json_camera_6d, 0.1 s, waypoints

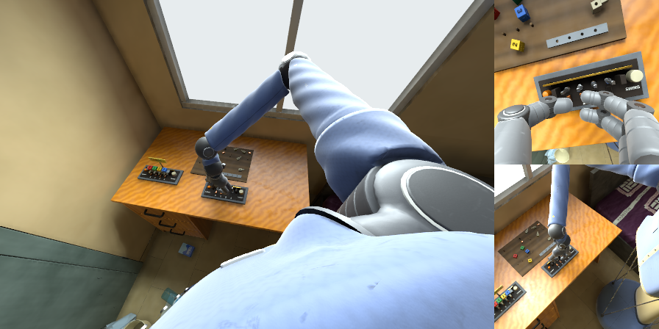R -158 130 936, -5 45 89, 89 43 -17, 11, tips 0 -18 159, 15 16 160, -15 16 160. Base. Head -30 53. Camera 1667, 0 -60 -80
{"arm": {"position": [-0.158, 0.130, 0.936], "rotation": [0.463, -0.779, 0.423, 0.885, 0.433, -0.170], "gripper": 0.011, "thumb": [0.000, -0.018, 0.159], "index": [0.015, 0.016, 0.160], "middle": [-0.015, 0.016, 0.160]}, "base": [0.000, 0.000, 0.000], "head": [-0.520, 0.920]}

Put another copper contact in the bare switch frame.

{"arm": {"position": [-0.168, 0.026, 1.014], "rotation": [0.646, -0.644, 0.409, 0.763, 0.565, -0.315], "gripper": 0.011, "thumb": [0.000, -0.018, 0.159], "index": [0.015, 0.016, 0.161], "middle": [-0.015, 0.017, 0.160]}, "base": [0.000, 0.000, 0.000], "head": [-0.516, 0.913]}
